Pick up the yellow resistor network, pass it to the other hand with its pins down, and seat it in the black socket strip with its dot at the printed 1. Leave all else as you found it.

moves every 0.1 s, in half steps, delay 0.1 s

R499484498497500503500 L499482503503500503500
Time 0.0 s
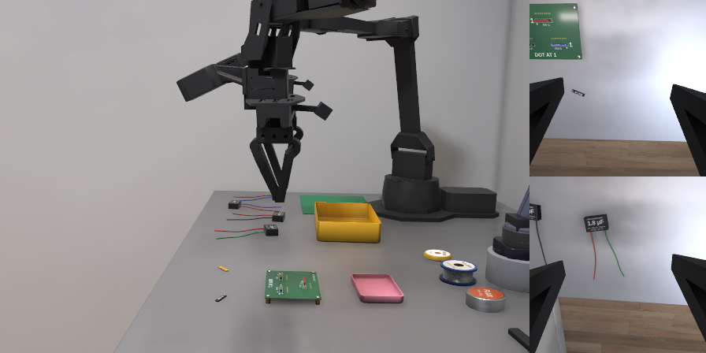C510 R505526504502600501498501400066 L501535411502600498497498400066

R499488492494496507500 L506482500
R502494482491488510500 L519482494
R507508463486474519500 L541480484504500505500
R515518440481460527500 L566474476507500506500
R520524421475448534500 L580470473
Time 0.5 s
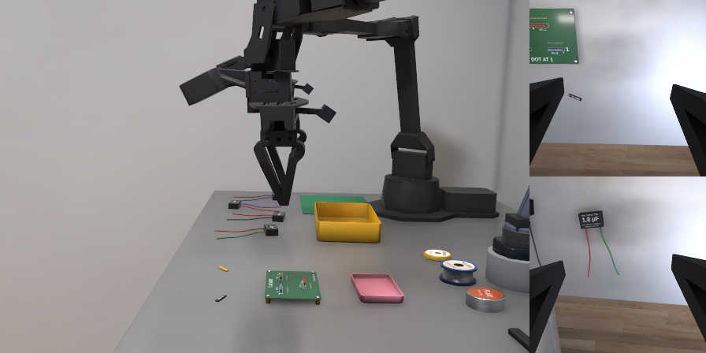C510 R505529502499600499503499400066 L503536409502600498497498400066

R525530411471440540500 L583474471
R522530416472444539500 L570478475
R517526429475450536500 L553480481
R513518447479464528500 L534482489506500504500
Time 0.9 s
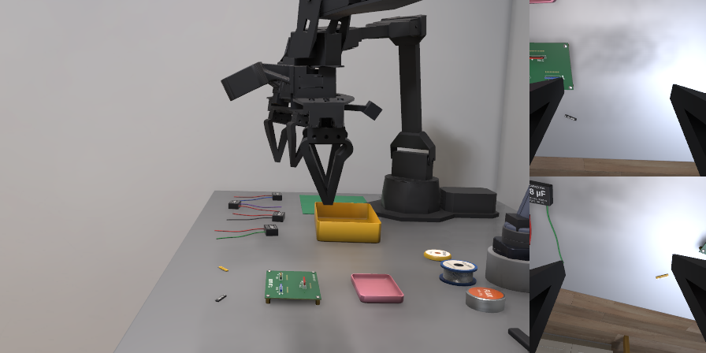C510 R508537490485598485533490406066 L515535405501600499497499400066

R508508465484476519500
R505496479488486513500
R503486486
hold
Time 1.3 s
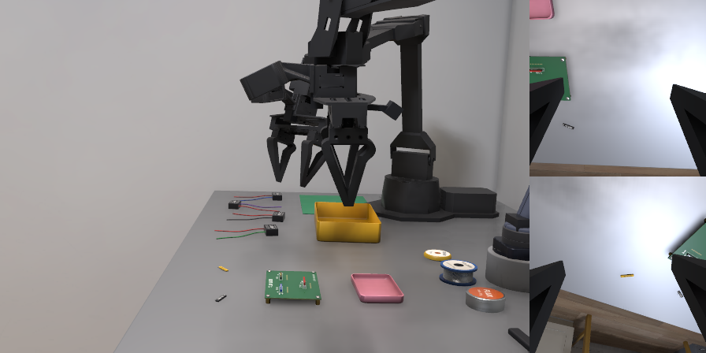C510 R509543483479594475549488414066 L519534403501600499497499400066

hold
R502476493495498504472
R496482489497498503500
R484488481500498500500
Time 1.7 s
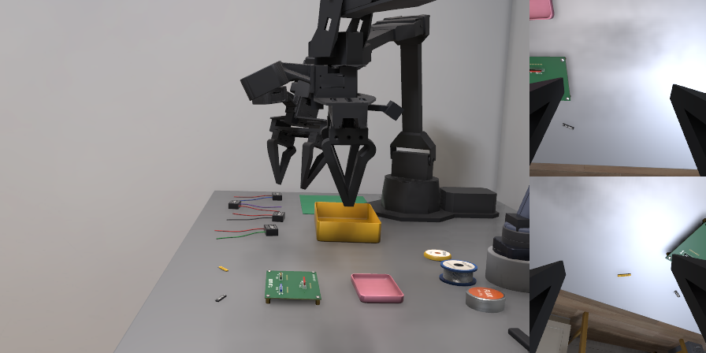C510 R509544483478594474550488414062 L519534403501600499497499400066

R464502465504500494500
R446516450506500489500
R432526443509500486500
R421530441509500486500
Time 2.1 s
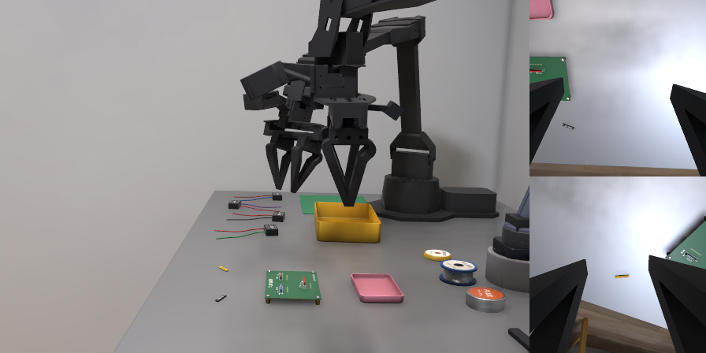C510 R506546479482596477550489414038 L519534403501600499497499400066

R419534442511500485500
R420538444509500486500
R422542445509500486500
R425544446507500486500
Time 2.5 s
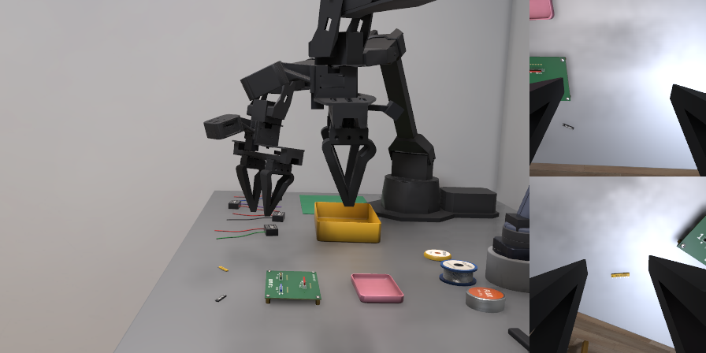C510 R495555470492599485549491413038 L519534403501600499497499400066

R434542453504500490500
R447536463502500493500
R463524476
R473512485
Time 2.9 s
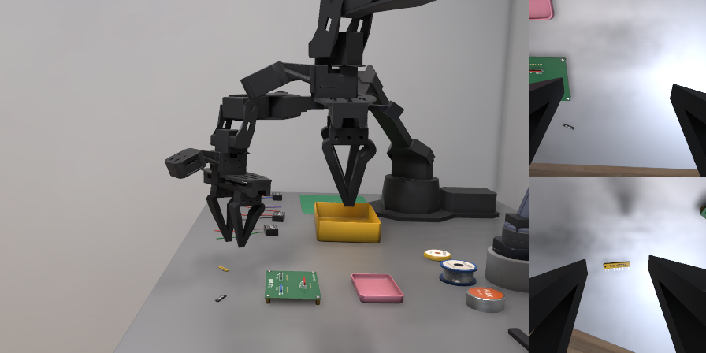C510 R486565462500600490549492413038 L519534403501600499497499400066

R482496492
R484484493
hold
hold
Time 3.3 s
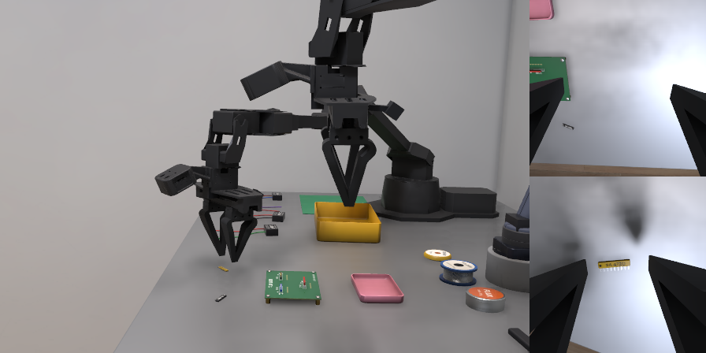C510 R484570461502600491549492413038 L519534403501600499497499400066

R483484496494498507500
R478490494
R476496494494498507500
R475498497496498506500
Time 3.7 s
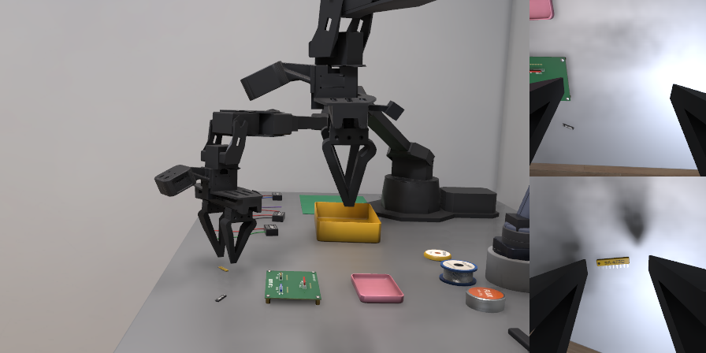C510 R484570460501600491549491414038 L519534403501600499497499400066

R478494498
R480494499495498504500
R485492500495498504500
R487490499
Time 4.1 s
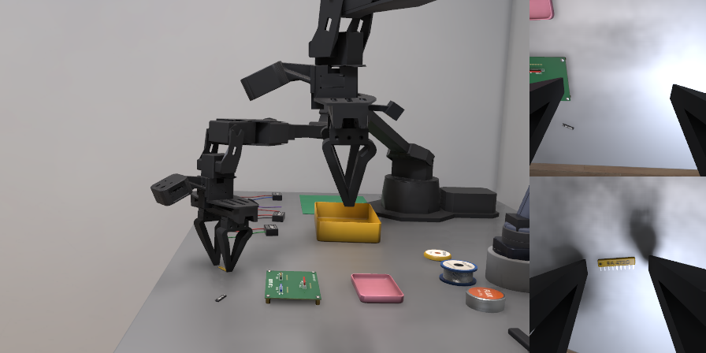C510 R482574460501600491551492414038 L519534403501600499497499400066

R488490498
hold
hold
R488490498495498504462
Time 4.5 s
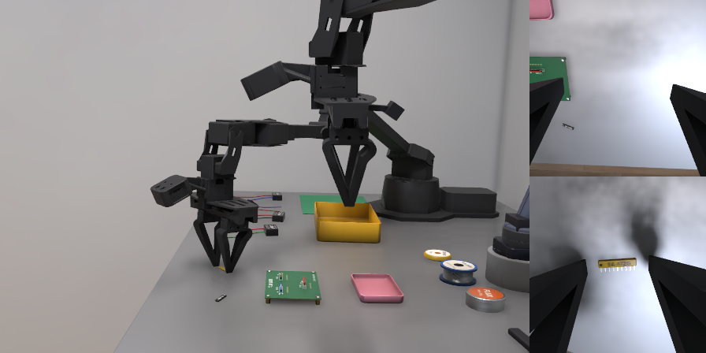C510 R482574460501600491551492414038 L519534403501600499497499400066

hold
hold
hold
R497490488495498504500
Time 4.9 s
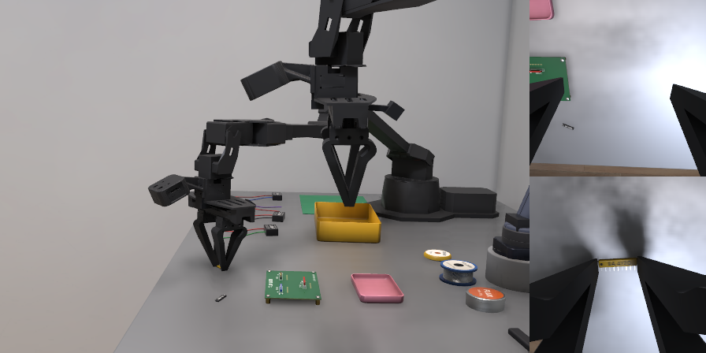C510 R481574462501600491551492414022 L519534403501600499497499400066

hold
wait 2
R504476494 L501476504504498505480
R512456497496500501500 L500468506
R527424498491504495500 L498456516504492505500
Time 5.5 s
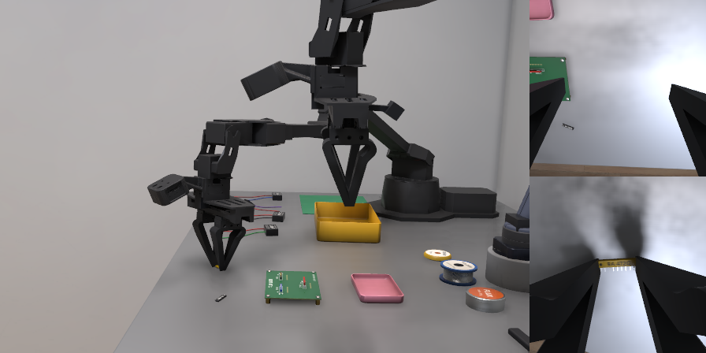C510 R480574461500599490551491414022 L520534403501600499497499400060

R545390495485512484500 L491444532504488505500
R555358482474528467500 L488444546504482505500
R561346474463542450500 L487452555503478503500
R557354469459554435500 L487456559503476503500
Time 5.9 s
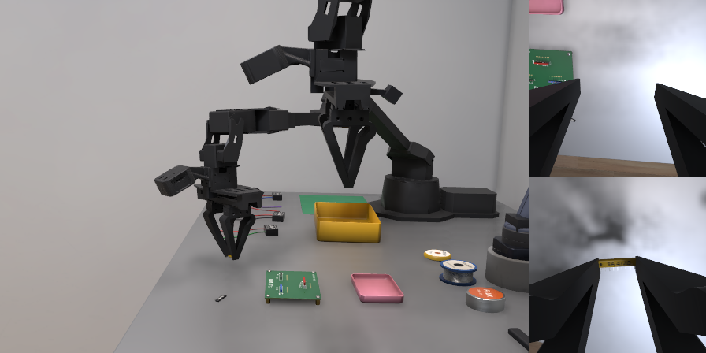C510 R487567461510599487544484412022 L519529406501600499504499400046

R545360467459560428500 L486456563504474505500
R537370464462562425500 L485460564502474506500
R535380458465560423500 L485464564501474504500
R539390457466558421500 L485468566501476504500
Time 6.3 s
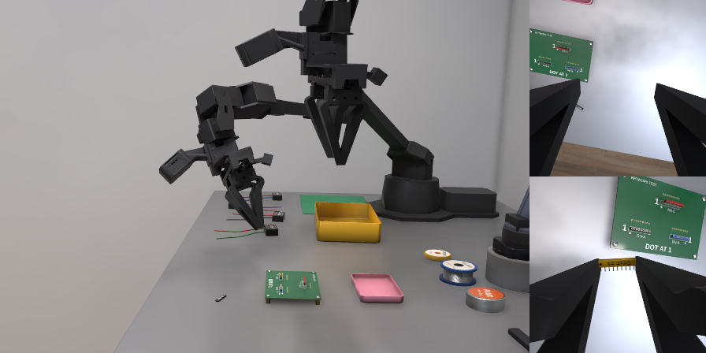C510 R497554457540584463501459409022 L517525414500600499519499402046

R541396458469558417500 L485470566503476503500
R538400459473558416500 L486472568504476505500
R534402461477556415500 L488474567504476505500
R529410460478554412500 L490478566503478503500
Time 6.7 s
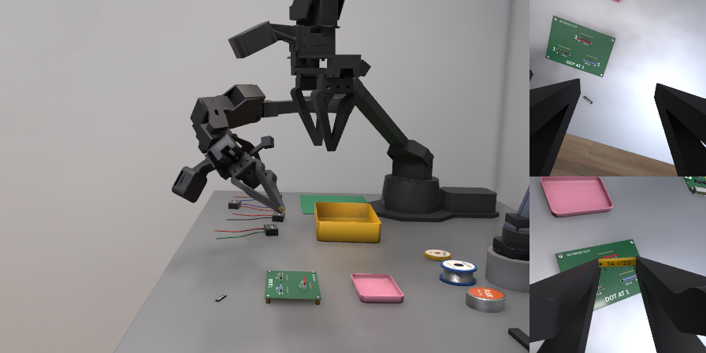C510 R504544450557554438452461422022 L514522424500600498534498406046

R527412459479552414500 L492482566503480503500
R521418461480548422500 L494488561503484503500
R520426464482540434500 L497492553503488503500
R521436466485528450500 L499492541
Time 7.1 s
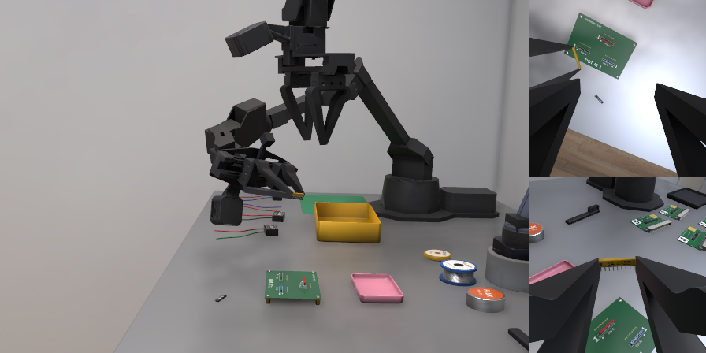C510 R508538444554520418418490443022 L513522434500600497545497411046

R518444469487518467500 L500490528504496505500
R513448478489510483500 L500488517
hold
hold
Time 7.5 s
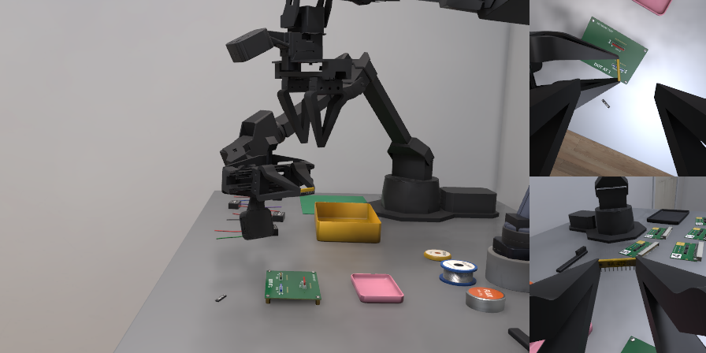C510 R510536439546504411411509455022 L512524438500600497548497412046

hold
L496486501507496506467
L492494497510492509500
L492504490511488511500
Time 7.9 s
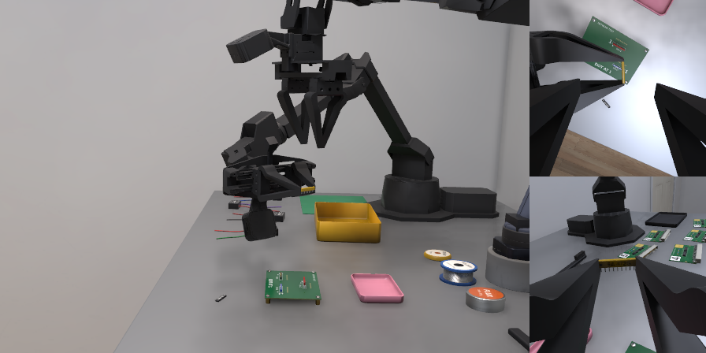C510 R510536439545503411411510455022 L512524439499600497548498413046

L494504485511488511500
L493502483509488512500
L494502485508490510500
L494502490508492510500
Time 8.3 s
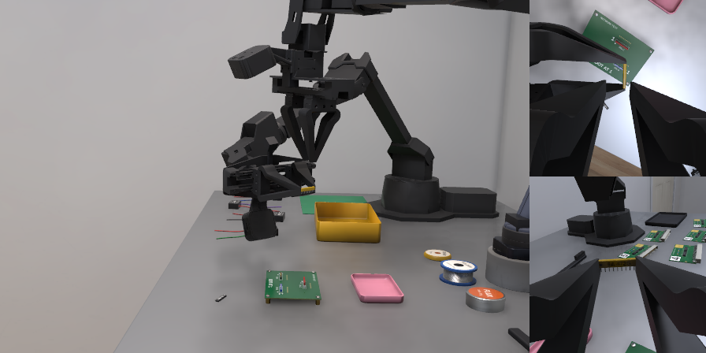C510 R510536439545503411411510455022 L512530438496600498553501415013

L494496491507492508500
L495488493
L496478495507496506500
hold
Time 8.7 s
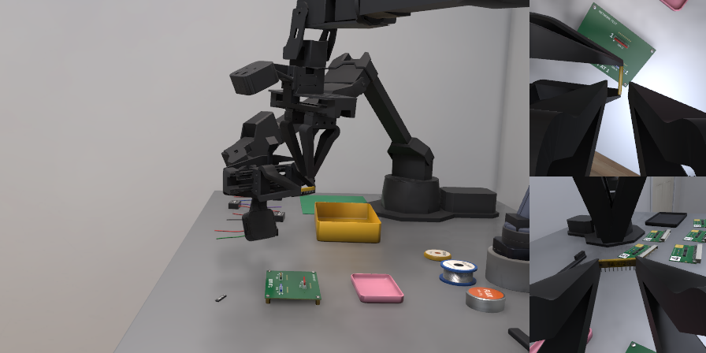C510 R510536439545503411411510455022 L511534437494600498556502417013

hold
L497476497508500503500
L497484497509502501500
L495488498508502499500
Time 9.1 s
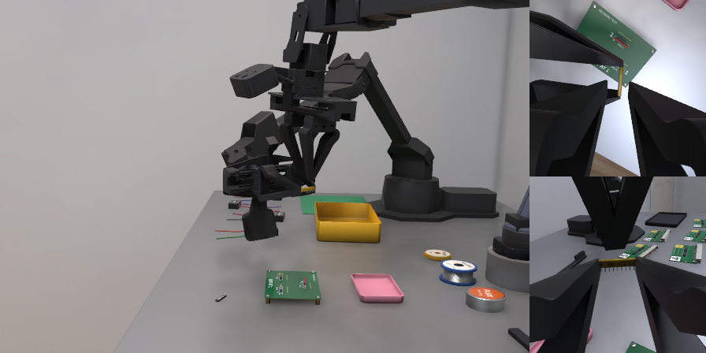C510 R510535439545503411411510455022 L511536437494600499556502418013

L494488496
L497486497
L497486499507500502500
hold
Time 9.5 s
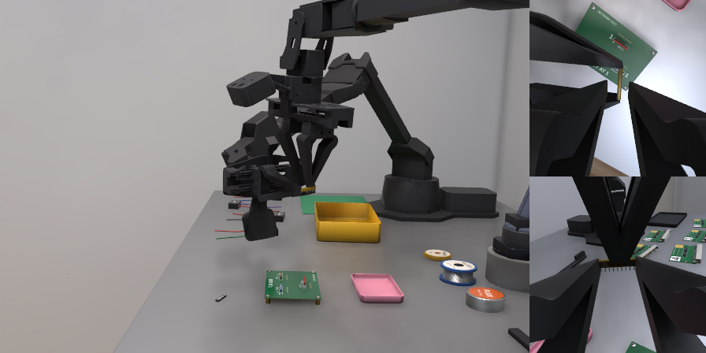C510 R510535439545503411411510455022 L511537436496600500556502417013

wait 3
R502454499 L497476499
R499454498493502503500
hold
hold
R499456498
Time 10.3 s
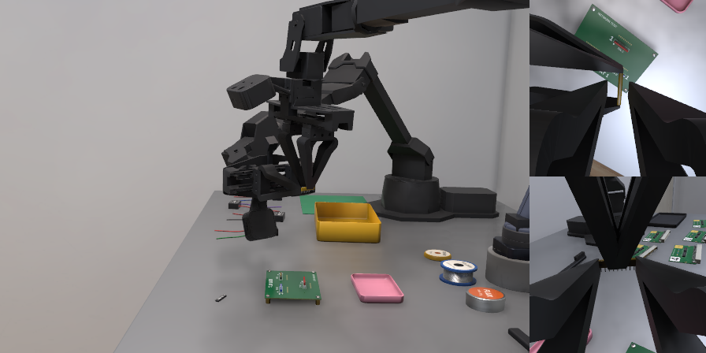C510 R510535439545502411411511456022 L511538437496600500556502417013

hold
hold
L497476499505500502487
hold
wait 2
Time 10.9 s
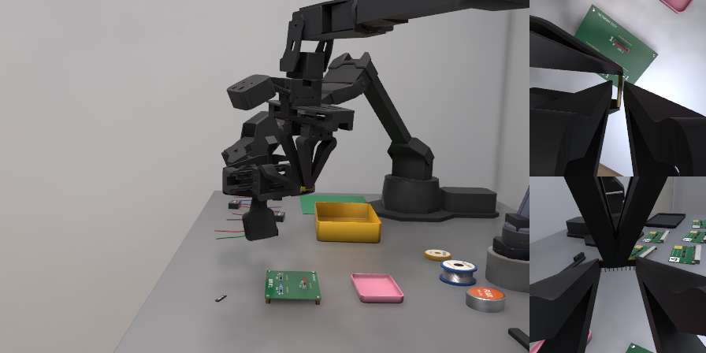C510 R510535439544502410411511456022 L511538436497600500556502417003

hold
hold
R501456497493500505518
hold
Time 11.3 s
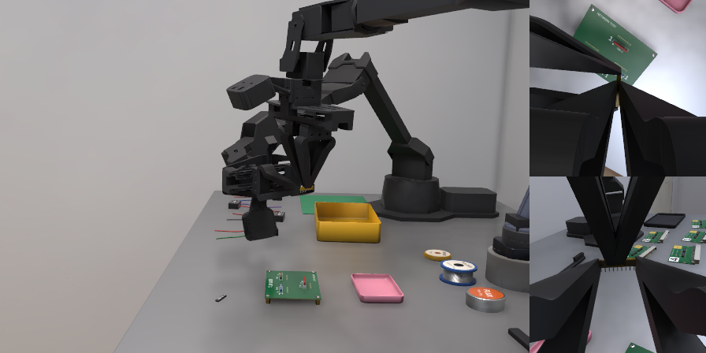C510 R510535439544502410411511456022 L511538436497600500556502417001

hold
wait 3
R498456505
R490456519
R478454541491500506513
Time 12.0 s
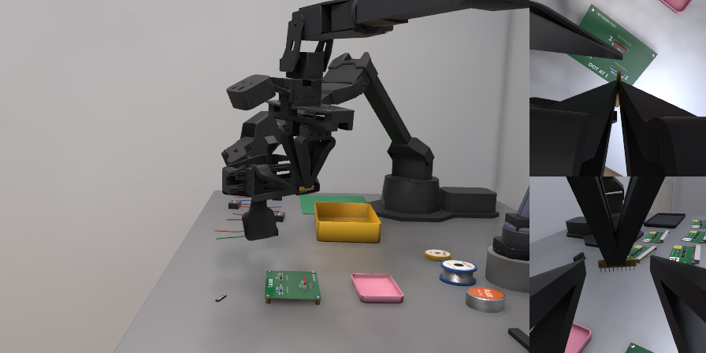C510 R510535439544502410411511456040 L511538436497600500556502417001

R461452569
R442450592495502509524 L495480504505496502500
R431452607503498514500 L490488513505488502500
R428462610517494521500 L485502523507470502500
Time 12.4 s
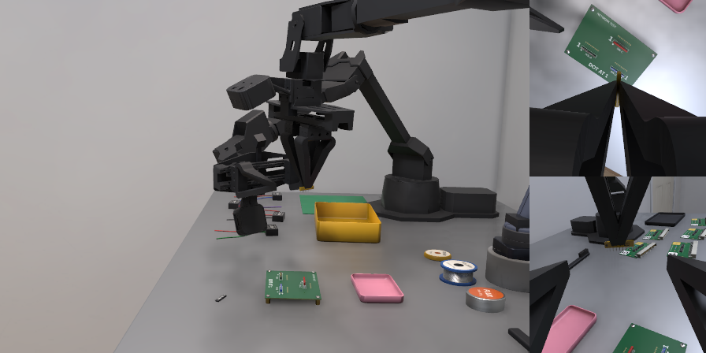C510 R504535448545502411411511455065 L511538436497600500556502417001

R429470608533490530500 L480520532506446500500
R436474592544490536500 L478534537506424498500
R447476573546494535500 L478546537504410499500
R462478550540496531500 L477556535504406499500
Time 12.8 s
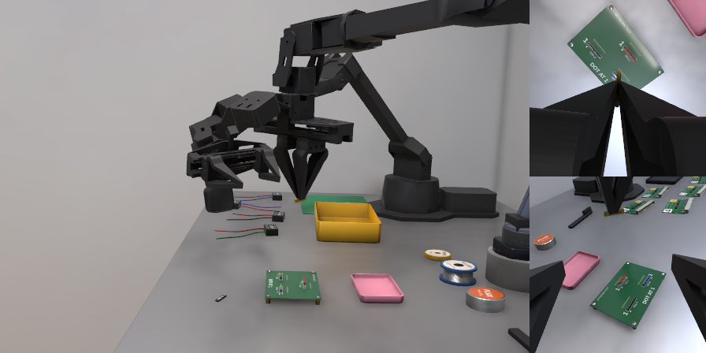C510 R493538465548525416412512453066 L509544440498600499580501440001

R475478529529498525500 L480564532504404499500
R483472517516500519500 L483568528504418499500
R488466509 L484566526504440499500
R491460504 L487554520504464500500
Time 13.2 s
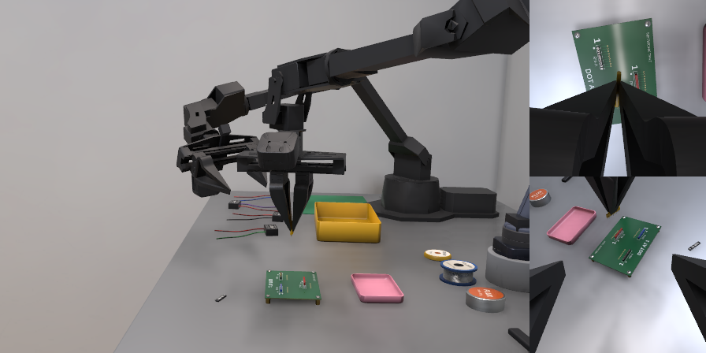C510 R490541470547544423412513454066 L507557444501600498599499487001

L487536516
L489518511
L493504505503496503500
L494496502
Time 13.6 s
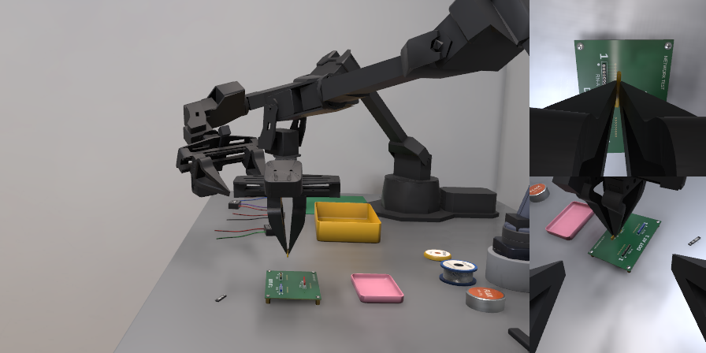C510 R490542470546545424412513454066 L506565446501600498600499497001

hold
hold
L489492500499496503500
L485494500498494505500
L481496501498494505500
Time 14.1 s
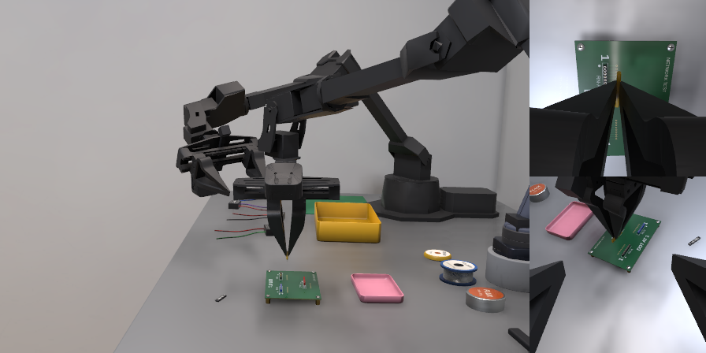C510 R490542470546545424412513454066 L506566446501600498600499498001

L480492504500494506500
L482492503500494504500
L482490503500494504500
L484490502
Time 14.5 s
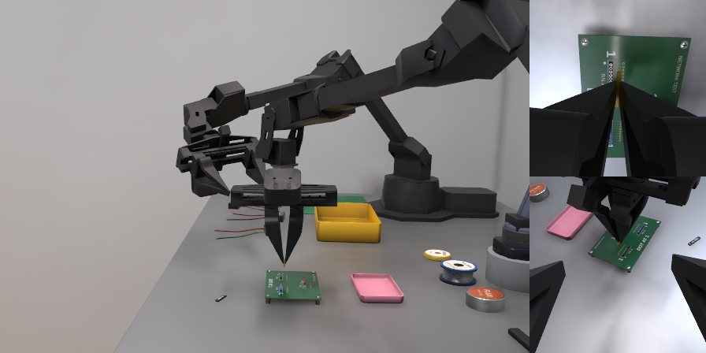C510 R490542470546545424412513454066 L505568445500600495600500501001

L486488503502496506500
L486486503502496506500
L489484504
hold
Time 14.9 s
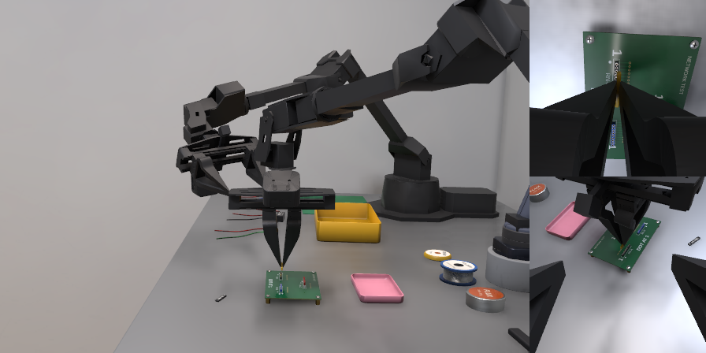C510 R490542470546545424412513454066 L504569445500600493600501502001

hold
L495486509505498502500
L498490507505496502500
L499494509
L500498506505496502500
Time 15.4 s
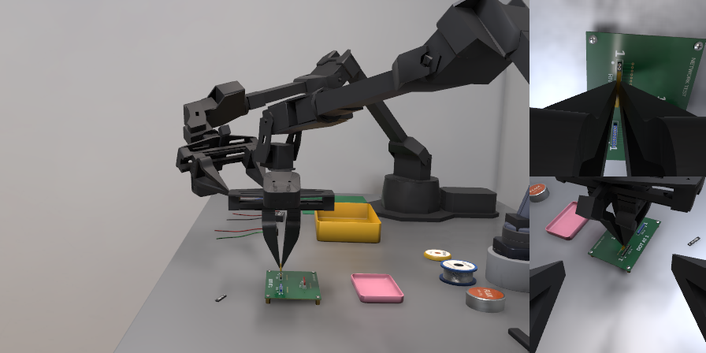C510 R490542470546545424412513454066 L503570445499600493600501504001

L500500506
L500500504504498500500
hold
hold
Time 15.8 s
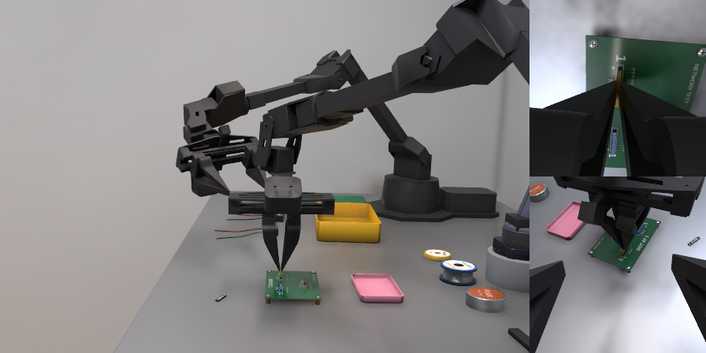C510 R490542470546545424412513454066 L503571445499600494600501505001

hold
L499490503
hold
L498490501503500501500
L500490500503502501500
L500490500500504500500
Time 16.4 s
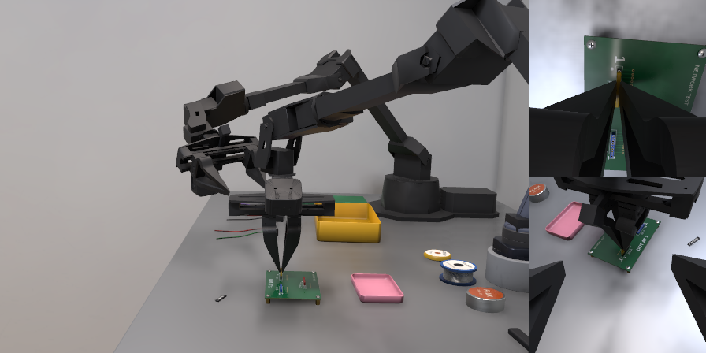C510 R490542470546545424412513454066 L504571445499600494600501505001

L502492499
L501492497
L501494497
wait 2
L504502494497502499500
L505508491497500497500
L506514489
L508520488494500496500
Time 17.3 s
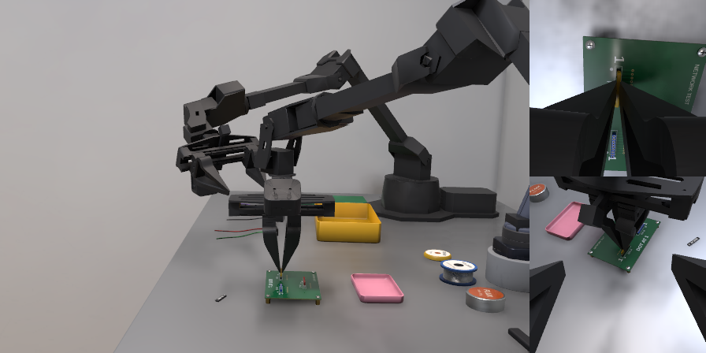C510 R490542470546545424412513454066 L504571445499600494600501504001

L510524487
L511528485491500495500
L511532485
L513534484491500493500
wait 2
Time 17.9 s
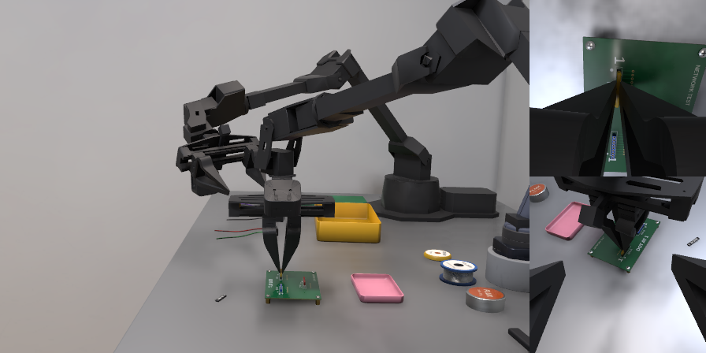C510 R490542470546546424412513454066 L504572445499600495600501504001

L508518488494500496500
L504504494497500497500
L499492498500500500500
L496482501503500501500
L495474504503500503500
L493468505506500504500
hold
hold
L493468505506500504516
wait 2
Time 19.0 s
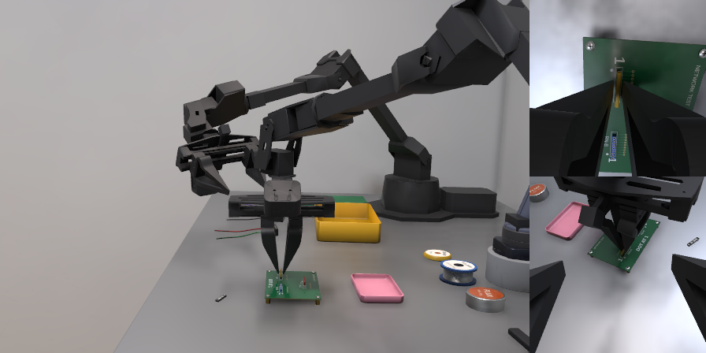C510 R490541470546546424412513454066 L504572445499600495600501504006

hold
R494456500 L493466505
R492452501 L493460505
R491448504 L493450505
R488440509 L493434505
R486434514 L494414502509500505522
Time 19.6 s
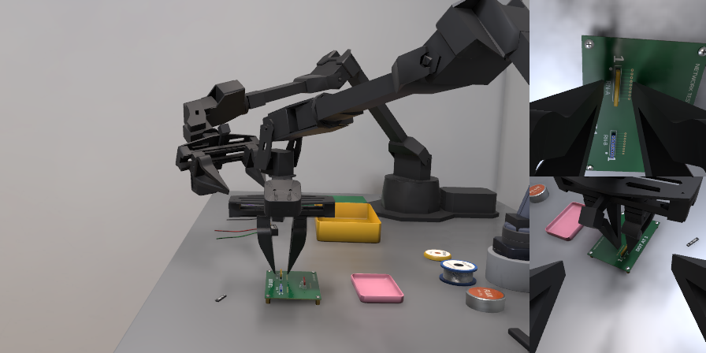C510 R490541470546546424412513454066 L504572445500600494600501504017

R483428517 L499390496
R482422520 L507374484509500507540
R480418521 L519376467509500505539
R482418520 L531388449
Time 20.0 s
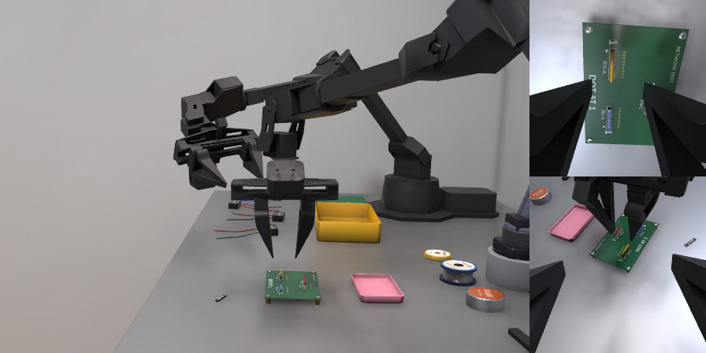C510 R488538472546545424412514454066 L505563444499600494600501504036

R483420517 L535408443
R487424516 L533426448
R490432513 L525444460
R491438510 L517456472
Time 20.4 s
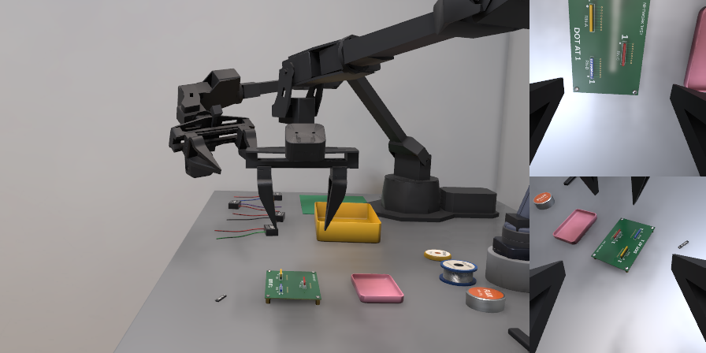C510 R486533474546545424412514455066 L510552435499600494600501504066

hold
hold
L499470498
hold
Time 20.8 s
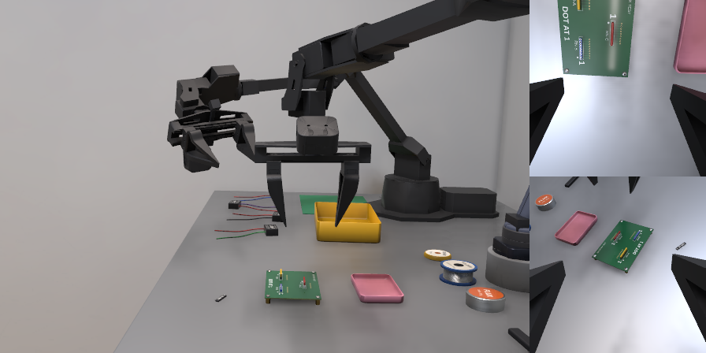C510 R486531475546545424412513454066 L513550432499600494600501504066

hold
hold
hold
hold
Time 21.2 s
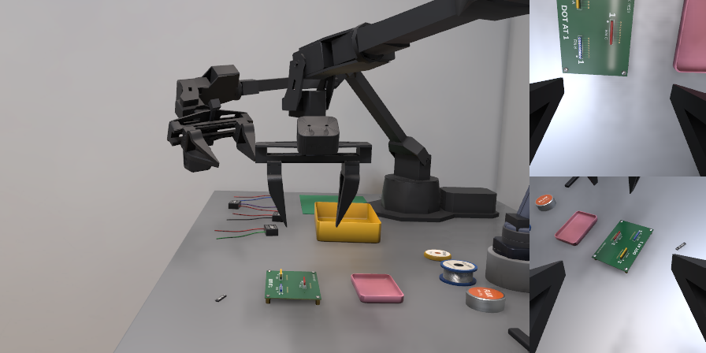C510 R486531475546545424412513454066 L513550431499600494600501504066

hold
hold
hold
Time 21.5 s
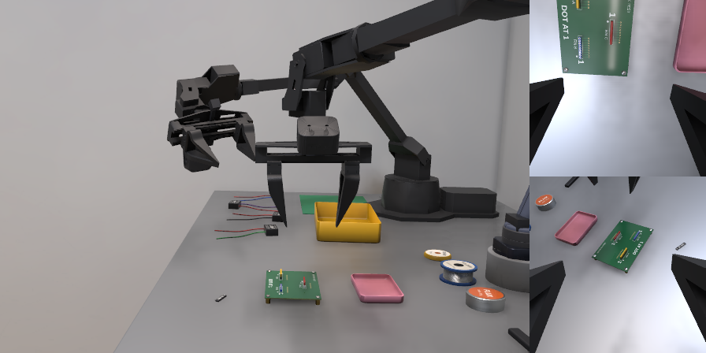C510 R486531475546545424412513454066 L513550431499600494600501504066

hold
hold
hold
hold
hold
hold
hold
R497454503
done
